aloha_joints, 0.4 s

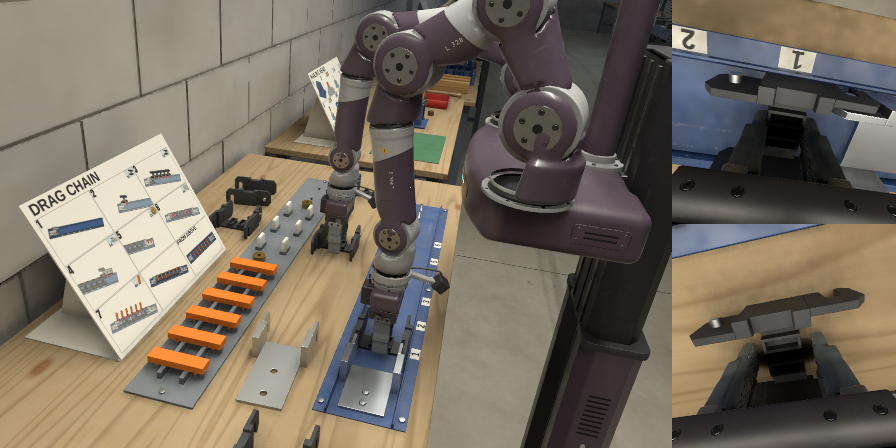R joints 2 64 25 87 -1 4 -1, 419 -200 15, 0 0 -100, 0 100 0, 56. L joints -12 25 88 76 1 -10 11, 245 149 20, 0 0 -100, 1 100 0, 36. Torso joints 865. Base. Camera 163 988 656, 19 -88 -44, -97 -25 7
[-0.217, 0.443, 1.539, 1.332, 0.020, -0.176, 0.191, 0.38, 0.029, 1.118, 0.428, 1.524, -0.017, 0.067, -0.010, 0.60, 0.865, 0.000, 0.000, 0.000]

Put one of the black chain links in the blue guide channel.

[-0.217, 0.452, 1.537, 1.323, 0.018, -0.172, 0.192, 0.60, 0.028, 1.119, 0.426, 1.522, -0.013, 0.071, -0.012, 0.17, 0.864, 0.000, 0.000, 0.000]
